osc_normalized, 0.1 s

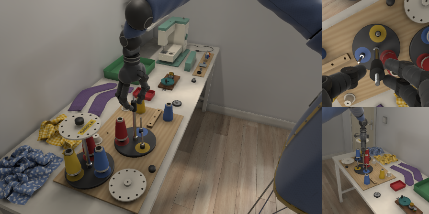R 736 124 981, 0 0 -100, 25 97 0, 29, tips 0 -27 177, 15 25 178, -15 24 178. Base. Camera 223 684 1503, 45 -67 -58, -81 -58 4

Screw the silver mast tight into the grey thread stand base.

[0.007, 0.000, 0.001, 0.000, 0.003, 0.308, 0.62, 0.000, 0.000, 0.000, 0.000, 0.000, 0.000, 0.000, 0.000, 0.000, 0.000, 0.000, 0.000]
